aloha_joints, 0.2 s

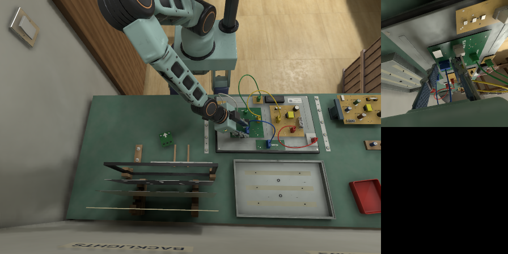R joints 36 45 45 134 32 14 -122, 361 197 64, -1 61 -80, -100 -1 1, 42. Torso joints 348. Base. Camera 666 22 880, -36 -6 -93, -3 100 -5
[0.629, 0.790, 0.784, 2.341, 0.561, 0.238, -2.137, 0.30, 0.348, 0.000, 0.000, 0.000]

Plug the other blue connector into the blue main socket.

[0.646, 0.766, 0.791, 2.347, 0.560, 0.259, -2.133, 0.30, 0.348, 0.000, 0.000, 0.000]
